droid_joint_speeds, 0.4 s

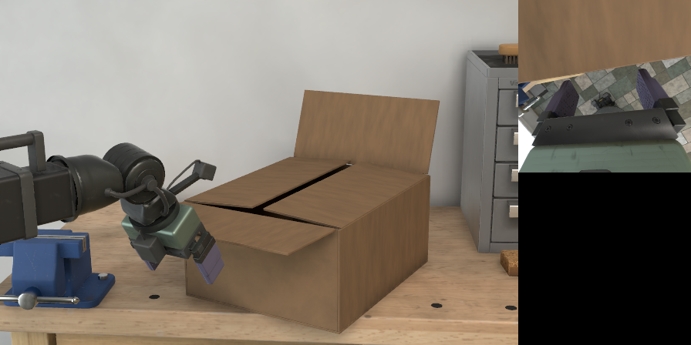R joints 41 33 36 9 -59 -18, 489 -353 144, 48 -23 -85, -44 -90 0, 94. Torso joints 709. Camera -601 -600 569, 96 12 -26, 12 -99 -2

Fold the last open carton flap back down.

[-0.01, 0.007, 0.008, 0.11, 0.34, -0.06, 0.00, -0.001]
